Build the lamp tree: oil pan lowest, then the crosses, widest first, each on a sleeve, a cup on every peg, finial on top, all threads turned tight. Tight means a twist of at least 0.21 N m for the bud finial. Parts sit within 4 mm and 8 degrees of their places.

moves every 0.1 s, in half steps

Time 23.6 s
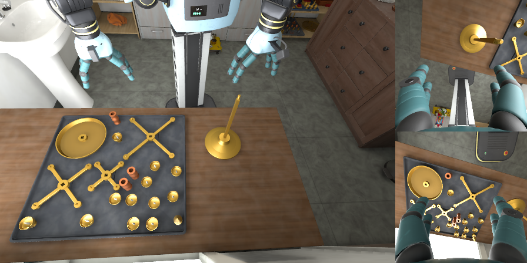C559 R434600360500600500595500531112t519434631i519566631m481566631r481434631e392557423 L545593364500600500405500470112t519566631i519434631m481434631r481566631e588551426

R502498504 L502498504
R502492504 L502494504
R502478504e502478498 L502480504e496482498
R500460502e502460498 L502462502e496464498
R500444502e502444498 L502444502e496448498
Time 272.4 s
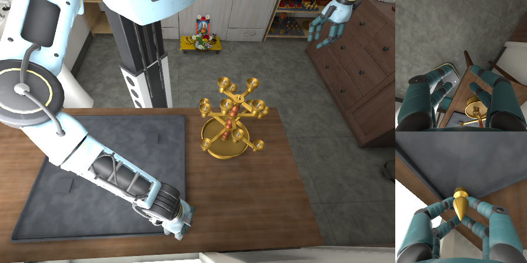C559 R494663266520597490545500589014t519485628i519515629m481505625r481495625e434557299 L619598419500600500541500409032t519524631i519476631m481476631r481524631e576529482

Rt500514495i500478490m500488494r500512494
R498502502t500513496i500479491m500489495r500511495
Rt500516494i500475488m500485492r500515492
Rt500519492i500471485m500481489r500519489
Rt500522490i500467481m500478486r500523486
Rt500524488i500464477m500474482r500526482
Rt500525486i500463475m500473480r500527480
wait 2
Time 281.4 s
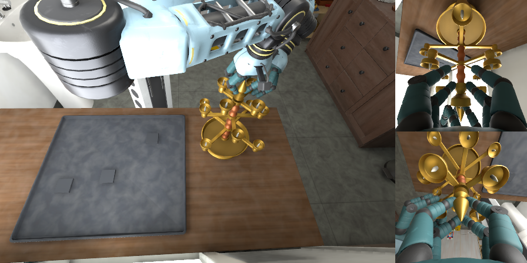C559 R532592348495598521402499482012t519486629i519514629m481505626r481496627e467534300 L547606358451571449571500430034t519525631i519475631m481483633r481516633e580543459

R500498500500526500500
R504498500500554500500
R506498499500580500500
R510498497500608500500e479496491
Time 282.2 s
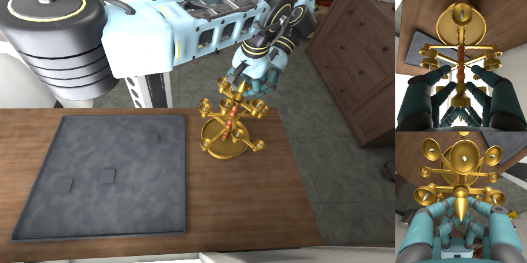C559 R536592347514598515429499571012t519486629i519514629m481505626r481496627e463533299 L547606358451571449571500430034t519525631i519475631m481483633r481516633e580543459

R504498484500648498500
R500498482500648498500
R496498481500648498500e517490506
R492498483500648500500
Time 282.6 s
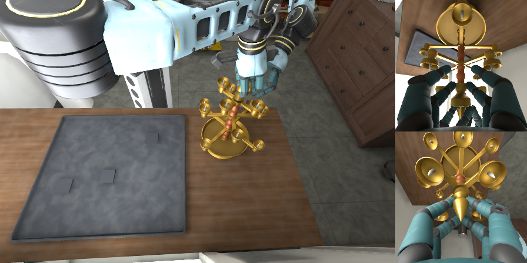C559 R538592344521598500503499600012t519486629i519514629m481505626r481496627e464532299 L547606358451571449571500430034t519525631i519475631m481483633r481516633e580543459

R490498483500648500500
R486498484500648500500
R483498488500648500500
R481498492498648500500e538502517
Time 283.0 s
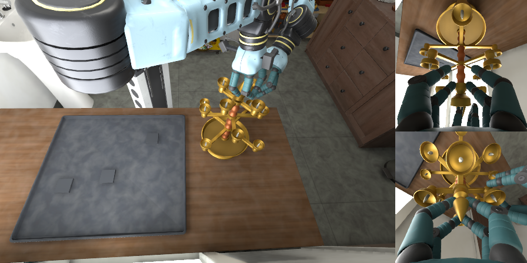C559 R536592341515598485575499566012t519486629i519514629m481505626r481496627e468532301 L547606358451571449571500430034t519525631i519475631m481483633r481516633e580543459

R479498493498648500500e534504516
R478498497498648500500e532504516
R478498501500646500500
R477498505500646500500
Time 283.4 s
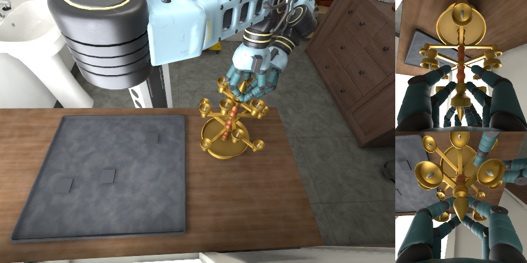C559 R533592340499598479600499491012t519486629i519514629m481505626r481496627e474533303 L547606358451571449571500430034t519525631i519475631m481483633r481516633e580543459

R479498510500646500500
R480498512498648500500e515516510
R484498516498648500500e507512505
R488498519500648500500e502514502
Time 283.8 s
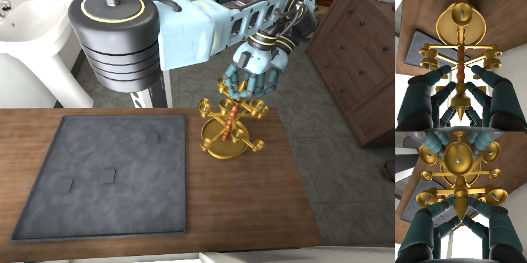C559 R530592341484598486562499421012t519486629i519514629m481505626r481496627e476536305 L547606358451571449571500430034t519525631i519475631m481483633r481516633e580543459

R490498519500646500500e498516500
R494498519500646500500e489516495
R498498520500644500500e485512492
R500498516500630500500
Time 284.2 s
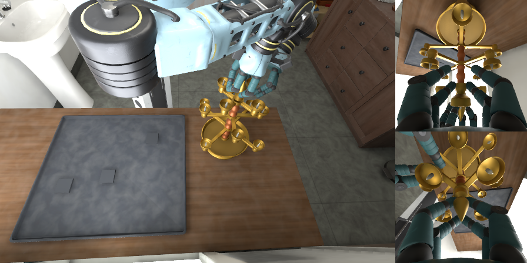C559 R529592345479598502486499401012t519486629i519514629m481505626r481496627e475538304 L547606358451571449571500430034t519525631i519475631m481483633r481516633e580543459

R502498514500610500500
R503498510500582500500
R501498506500558500500
R500498504500536500500t500525487i501461471
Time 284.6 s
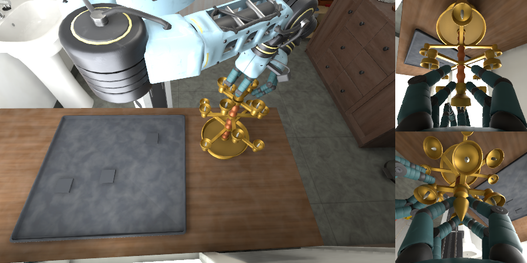C559 R530592347482598512438499421012t519486629i519514629m481505626r481496627e472539303 L547606358451571449571500430034t519525631i519475631m481483633r481516633e580543459

hold
hold
hold
hold
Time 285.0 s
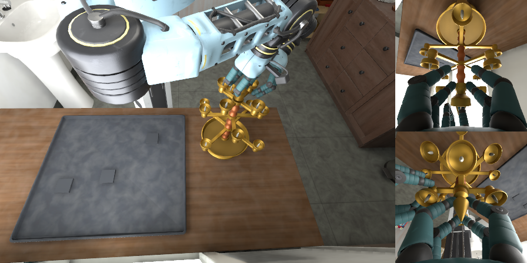C559 R530592347483598514432499427012t519486629i519514629m481505626r481496627e471540303 L547606358451571449571500430034t519525631i519475631m481483633r481516633e580543459

hold
R496500502t500514495i501477489m500484491r500516491
R496500502500496500500t500501500i500501500m500501500r500501500
R496500500500492500500t500498500i500502500m500502500r500498500
R496500500500484500500t500496500i500504500m500503500r500496500
R495500495500462500500t500493500i500506500m500508501r500489501
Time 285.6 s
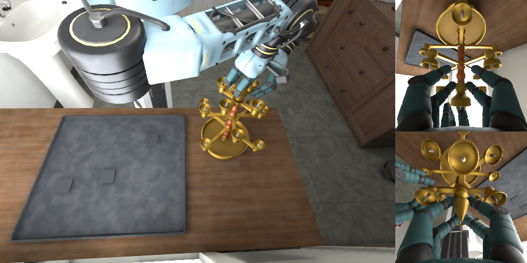C559 R530592347483598513436499423019t519482630i519518630m481509627r481492627e472540303 L547606358451571449571500430034t519525631i519475631m481483633r481516633e580543459

R493498493500436498500t500492501i500507501m500511503r500487503
R491498489500402498500t500496501i500504501m500512503r500488503
R492496485498374496500i500502501m500509503r500492503e517484508
R494496481498356496500r500495502e513480506
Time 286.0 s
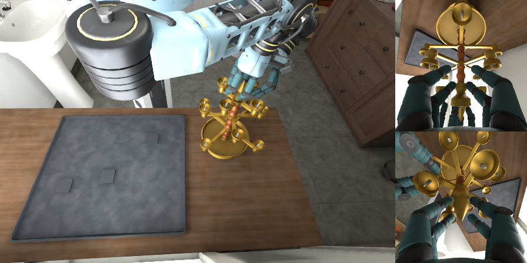C559 R529592345480598502485499401030t519477631i519523631m481521630r481479631e474539304 L547606358451571449571500430034t519525631i519475631m481483633r481516633e580543459

R496494479501348494500m500503501r500497501e508480503
R502494480502344496500i500501500r500498500e502484500
R506494481502344496500t500499500e495484495
R510494483504342497500m500501500r500499500e493484495
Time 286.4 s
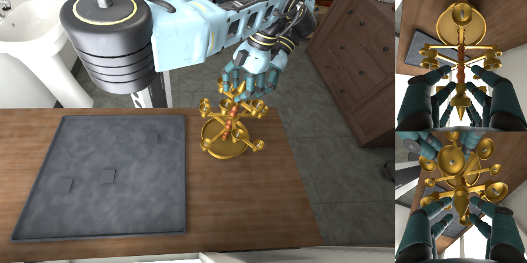C559 R530592341487599488565500424031t519476631i519524631m481523631r481477631e474536304 L547606358451571449571500430034t519525631i519475631m481483633r481516633e580543459

R514496488504342497500
R515494490504342498500
R517496494504342498500
R518494500506344501500e485490492
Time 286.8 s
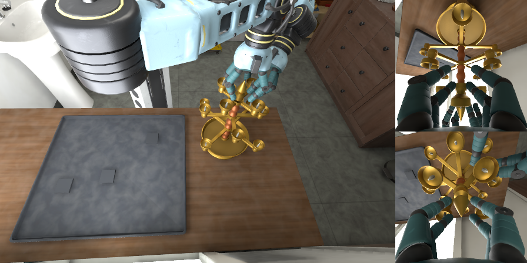C559 R533591340500599486600500502032t519476631i519524631m481523631r481477631e471534302 L547606358451571449571500430034t519525631i519475631m481483633r481516633e580543459

R520494504506344503500
R517496508504342502500
R514498514502342500500
R510498517500342498500
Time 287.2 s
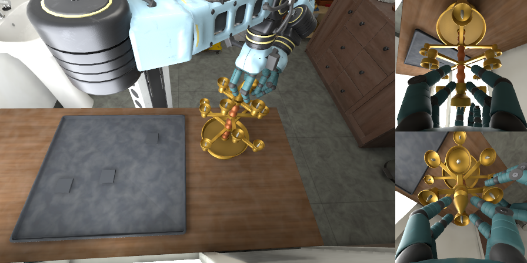C559 R537590341509599493563500577032t519476631i519524631m481523631r481477631e469533301 L547606358451571449571500430034t519525631i519475631m481483633r481516633e580543459

R508498519500342498500e489500495
R504498521500342498500e492500497
R499500522500342500500e496496498
R493500521500342500500
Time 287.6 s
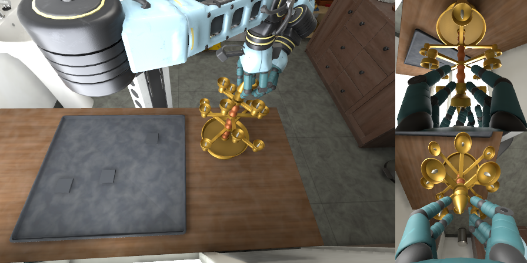C559 R537591345512599502481500598032t519476631i519524631m481523631r481477631e468533301 L547606358451571449571500430034t519525631i519475631m481483633r481516633e580543459

R489500521500342500500
R484498518500342498500
R480498516500342498500
R476500511500344498500e506500503
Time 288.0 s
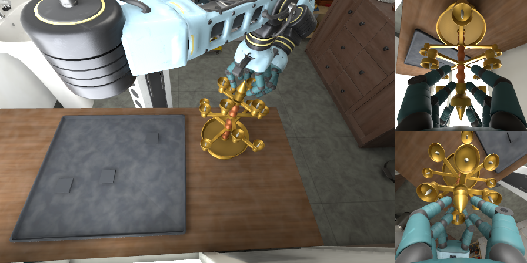C559 R535590348506599510413500549032t519476631i519524631m481523631r481477631e467534301 L547606358451571449571500430034t519525631i519475631m481483633r481516633e580543459

R477500507500346500500
R480500502500364500500
R482500500500386500500
R484498500500414500500
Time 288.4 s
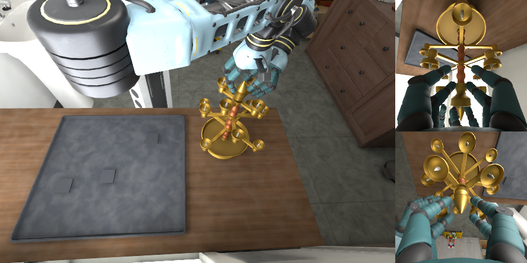C559 R532591348497599512402500478032t519476631i519524631m481523631r481477631e469535301 L547606358451571449571500430034t519525631i519475631m481483633r481516633e580543459

R488498499500440500500
R492498499500464500500
hold
hold
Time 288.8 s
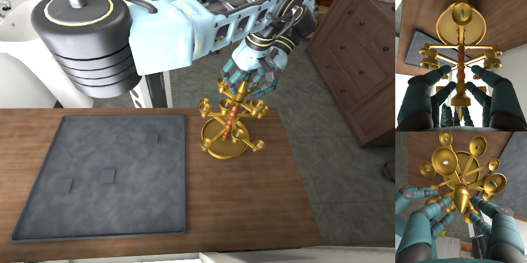C559 R531590348495599511409500458032t519476631i519524631m481523631r481477631e469535301 L547606358451571449571500430034t519525631i519475631m481483633r481516633e580543459

hold
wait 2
R498500500500502500500t500510500i500495500m500495500r500505500
R498500500500504500500
R498500500500506500500t500504500m500495500r500505500
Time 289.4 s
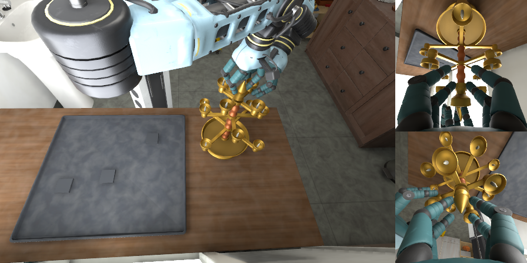C559 R531590348495599511409500459023t519481631i519521631m481520631r481480631e469535301 L547606358451571449571500430034t519525631i519475631m481483633r481516633e580543459

R498500500500510500500t500498500i500499500m500495500r500505500
R498500500500520500500i500501500m500495500r500505500
R502498500500534498500t500513496i500483494m500484494r500516494
R506498501500558498500t500525489i500467483m500470483r500530483e494496497
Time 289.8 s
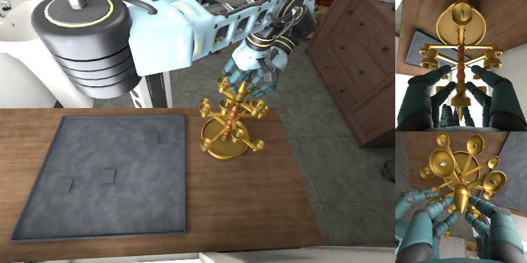C559 R532591348496599511405500468022t519481631i519519631m481513630r481487630e469535301 L547606358451571449571500430034t519525631i519475631m481483633r481516633e580543459

R510498501500582500500t500532482i500458472m500464473r500537472
R512498499500610500500t500528484i500460474m500474480r500527479
R515496496500630500500t500527486i500461476m500475483r500526482e494496497
R515496492500642498500r500525482e494490497
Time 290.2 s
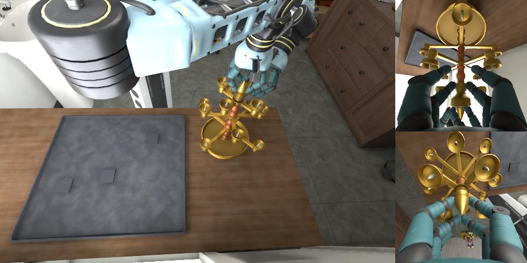C559 R534591348501599512401500511017t519484630i519518630m481505626r481495626e468535301 L547606358451571449571500430034t519525631i519475631m481483633r481516633e580543459

R513496490500648498500i500462477r500525483
R510496485500652500500t500526487m500476484r500524483
R508496483500652500500i500463478
R504496480500652500500
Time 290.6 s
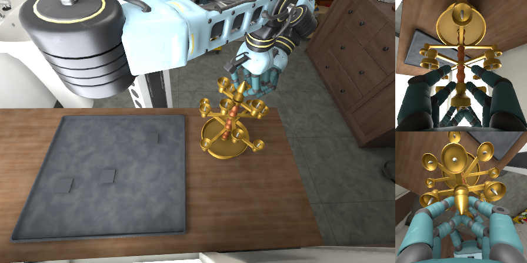C559 R537591346510599507449500586017t519484630i519518630m481505626r481495626e467534300 L547606358451571449571500430034t519525631i519475631m481483633r481516633e580543459

R500496480498652500500m500477484r500523484e508492503
R494496479498652500500e508490503
R490496481500652500500
R486496482500650500500
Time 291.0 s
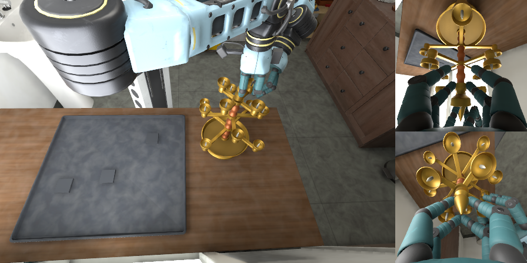C559 R538591342511599497529500596017t519484630i519518630m481505626r481495626e468533301 L547606358451571449571500430034t519525631i519475631m481483633r481516633e580543459

R484496486500650500500t500525488i500464479m500478485r500523485
R481496488500652500500
R479496491498652500500e513498506
R476496495500652500500
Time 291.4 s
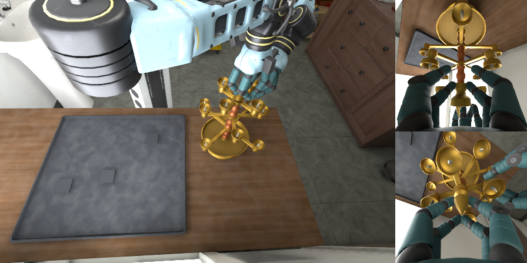C559 R535591340505599489591500542018t518484630i519518630m481505626r481495627e469534301 L547606358451571449571500430034t519525631i519475631m481483633r481516633e580543459

R476496499500652500500
R475496505500652500500m500478486r500522485
R477496509500652500500i500465480e509508505
R480496512500652500500e509506505
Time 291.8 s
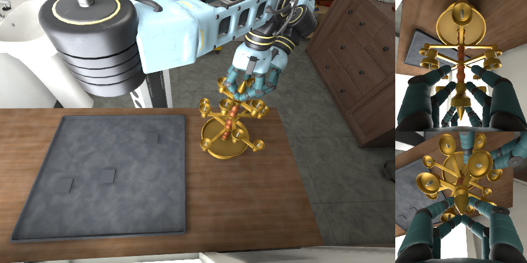C559 R531591340496599489592500461018t518484630i519518630m481505626r481495627e471535302 L547606358451571449571500430034t519525631i519475631m481483633r481516633e580543459

R482496516500652500500e504508502
R486496518500652500500e504508502
R489496521500652500500e500506500
R493496521500650500500
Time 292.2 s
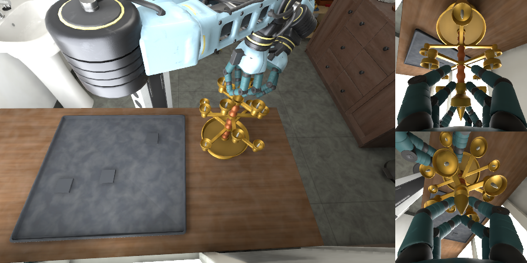C559 R529591343489599496533500405018t518484630i519518630m481505626r481495627e471536302 L547606358451571449571500430034t519525631i519475631m481483633r481516633e580543459

R498496520502648500500
R502496518502632500500
R502496514500612500500
R503496510500584500500
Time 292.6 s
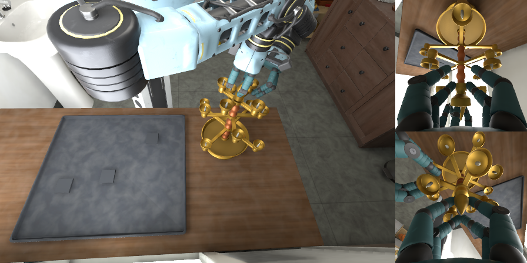C559 R529591346488599505460500409018t518484630i519518630m481505626r481495627e471538302 L547606358451571449572500430034t519525631i519475631m481483633r481516633e580543459

R501496506500560498500
R500496504500536498500
Rt500522490i499468483m500482489r500519488
Rt500524488i499465480m500479486r500522486
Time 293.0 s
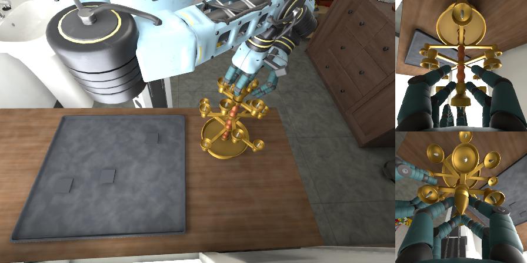C559 R530591347490599508437500422018t518484630i519518630m481505626r481495627e470538302 L547606358451571449571500430034t519525631i519475631m481483633r481516633e580543459

Ri499465480
Ri499465480
Ri499465480
Rt500519492i499472486m500483490r500517490
Rt500507498i500490497m500494497r500506497
R496494500500498500500t500499500i500501500m500501500r500499500
R496496498500492500500t500497500i500503500m500503500r500497500
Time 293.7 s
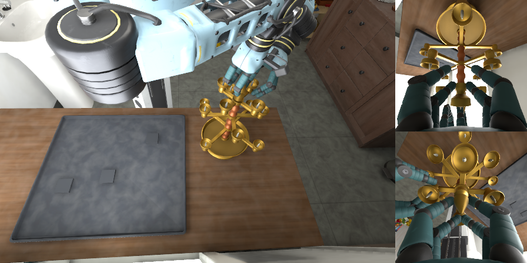C559 R530591347490599508437500422022t518481631i519519631m481507627r481493627e470538302 L547606358451571449571500430034t519525631i519475631m481483633r481516633e580543459

R496496498500484500500t500496499i500505499m500505500r500496500
R495498495500462498500t500495500i500506500m500511502r500489502
R493498493500436498500t500494500m500512503r500487503e506492503
R492500487500402500500t500498500i500501500m500511503r500489503e508488503
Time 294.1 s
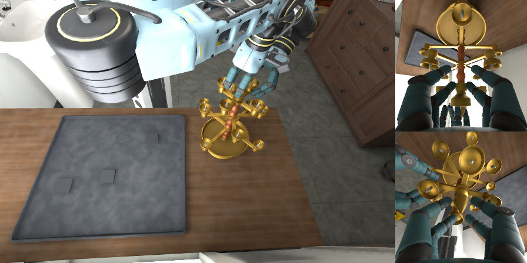C559 R529591346489599506457500410034t518475631i519525631m481517629r481483629e470538302 L547606358451571449571500430034t519525631i519475631m481483633r481516633e580543459

R492500483500376500500i500499500m500507502r500492502
R494500479500358500500t500501500m500505501
R501498478500350500500m500503501
R505498478498346500500e508486503
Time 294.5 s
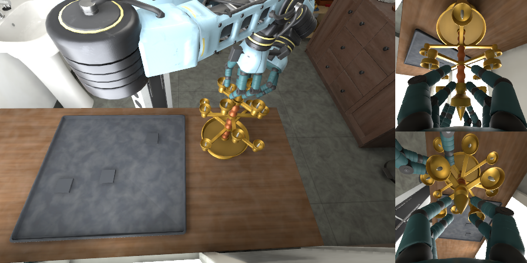C559 R529591343489599497532500405032t518476631i519524631m481523631r481477631e471537302 L547606358451571449571500430034t519525631i519475631m481483633r481516633e580543459

R508498481498344500500
R512500485500344500500
R516498488500344500500
R517498492500344500500e496488498
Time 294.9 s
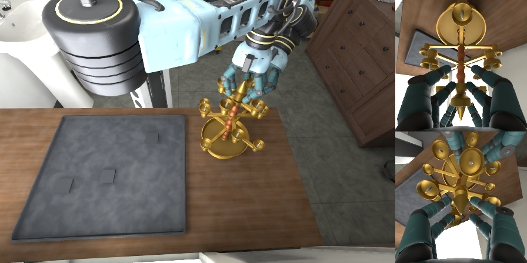C559 R532591340496599489593500463032t518476631i519524631m481524631r481477631e471535302 L547606358451571449572500430034t519525631i519475631m481483633r481516633e580543459

R519498496500344500500
R518500502500344500500
R517500506500344500500
R517500510498344500500e491494495
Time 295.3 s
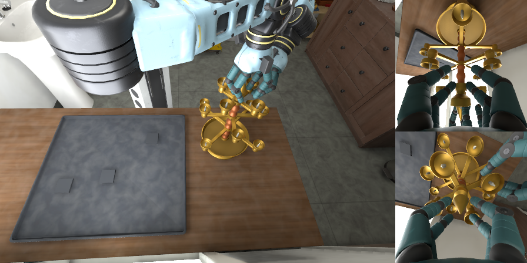C559 R535591340505599490589500546032t518476631i519524631m481524631r481477631e470534302 L547606358451571449572500430034t519525631i519475631m481483633r481516633e580543459

R514498514498344498500e489492495
R510498517500344498500
R506498519500344500500
R502500520500344500500
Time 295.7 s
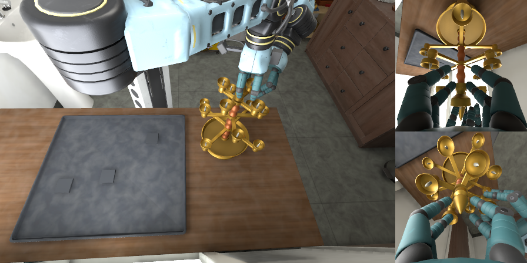C559 R537591343512599497522500597032t518476631i519524631m481524631r481477631e468533301 L547606358451571449571500430034t519525631i519475631m481483633r481516633e580543459

R497500522500344500500
R493500521500344498500e494502497
R489498521500344498500
R484498518500344498500
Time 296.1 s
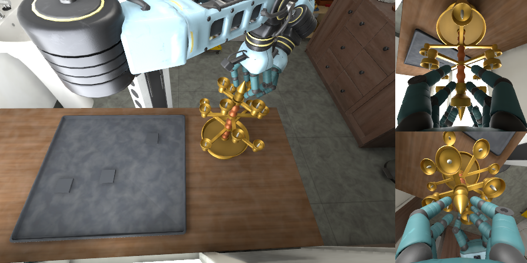C559 R537591347510599507441500580032t518476631i519524631m481524631r481477631e467534300 L547606358451571449571500430034t519525631i519475631m481483633r481516633e580543459

R480498514500346500500
R477500509500346500500
R477500507500348500500e508498503
R479500504500364500500
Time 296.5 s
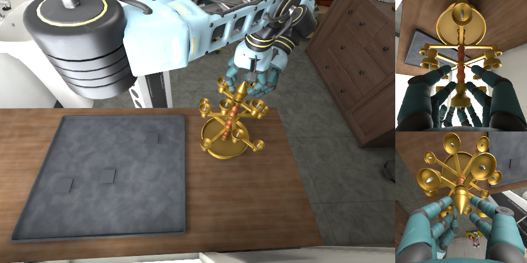C559 R534591348501599512400500509032t518476631i519524631m481524631r481477631e468535301 L547606358451571449571500430034t519525631i519475631m481483633r481516633e580543459

R482498502500386500500
R486498498500414500500
R488498499500440500500
R492500499500466500500
